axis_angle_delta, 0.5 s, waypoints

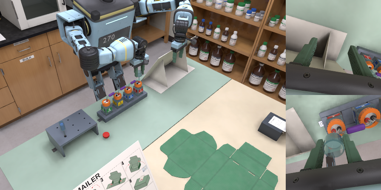R 383 -53 185, -1 1 -100, -10 -100 -1, 37. L 503 160 262, 0 0 -100, 12 -99 0, 62. Base. Camera 1244 -887 1044, -53 54 -65, 70 71 2

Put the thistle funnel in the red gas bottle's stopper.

right position: 0.0 0.0 -0.5; rotation: -0.49 -0.87 -0.02 0.1; gripper: 5.3
left position: 0.0 0.0 0.0
base: 0.0 0.0 0.0
